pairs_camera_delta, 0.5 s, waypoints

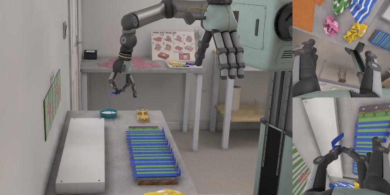R -130 -34 1869, -22 94 25, 97 18 16, 0, tips 0 -6 144, 23 83 143, 0 7 145, -23 79 145. L 166 -77 989, -3 96 27, -40 -26 88, 126, tips 0 76 145, 23 -74 147, 0 -74 147, -23 -74 147. Base. Camera 720, 3 -96 -27

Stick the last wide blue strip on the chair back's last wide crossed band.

R: position x=+49 y=+15 z=+93 rotation rx=+0.1 ry=+0.2 rz=-0.7 thumb thumb_x=+0 thumb_y=+9 thumb_z=-4 index index_x=+0 index_y=+0 index_z=+0 middle middle_x=+0 middle_y=-17 middle_z=-8 ring ring_x=+0 ring_y=+1 ring_z=+0 | L: position x=+0 y=+0 z=+1 | base forward=+0 left=+0 turn_left=+0.0
